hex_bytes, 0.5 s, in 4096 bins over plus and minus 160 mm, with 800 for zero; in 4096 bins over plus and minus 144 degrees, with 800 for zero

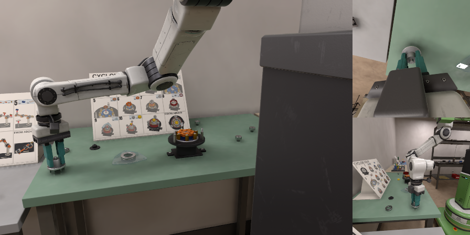R -385 352 753, 0 100 0, 72 0 69, 24. Base. Camera 389, 0 28 96, 100 1 0

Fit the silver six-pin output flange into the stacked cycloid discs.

7719515327FF802806FFF800800800
